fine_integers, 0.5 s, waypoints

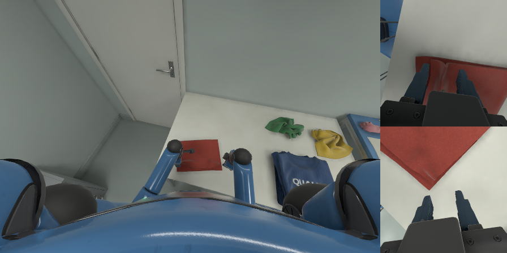R 329 -218 910, 21 1 -98, 82 -54 17, 42. L 352 75 847, 0 0 -100, 100 0 0, 50. Base. Head 0 57. Camera 100 0 1652, 54 0 -84, 0 -100 0
32940,-21825,90968,26627,14500,2886,4164,35213,7490,84674,-22208,-22165,49,5000,0,0,0,-3,9996

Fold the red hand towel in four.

32938,-21822,90602,27354,13316,3306,4164,36419,6603,86951,-23391,-21013,-258,4359,7,1,0,25,10000
